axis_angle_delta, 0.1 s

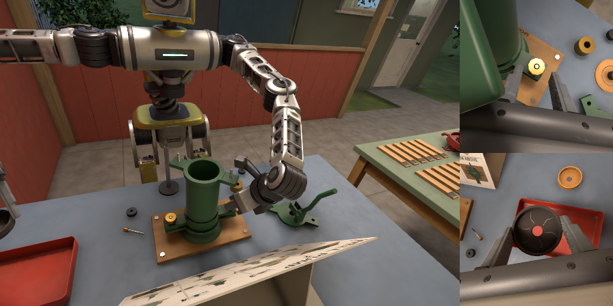R 460 -413 182, 56 24 -79, 39 -92 0, 70. L 483 81 108, -54 -18 -82, -31 95 0, 40. Base. Camera 846 -137 570, -73 36 -58, 37 92 11

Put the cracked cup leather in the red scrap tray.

right position: 0.2 -2.9 -5.7; rotation: -0.02 -0.01 -1.00 13.0; gripper: 6.0
left position: 0.0 0.0 0.0
base: 0.0 0.0 0.0
